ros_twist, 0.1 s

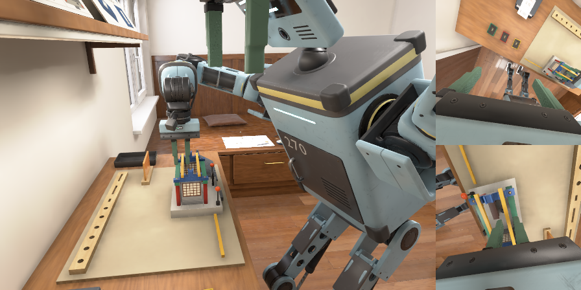R 414 -191 155, 0 0 -100, 97 -25 0, 23. L 438 229 460, 0 0 -100, 0 -100 0, 110. Base. Camera 592 573 478, -34 -88 -34, -93 37 -2

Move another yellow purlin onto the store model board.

right_twist: {linear: {x: 0.001, y: 0.000, z: -0.040}, angular: {x: 0.00, y: 0.00, z: 0.00}}
right_gripper: {position: 0.016}
left_twist: {linear: {x: 0.000, y: 0.000, z: 0.000}, angular: {x: 0.00, y: 0.00, z: 0.00}}
left_gripper: {position: 0.110}
cmd_vel: {linear: {x: 0.000, y: 0.000}, angular: {z: 0.00}}
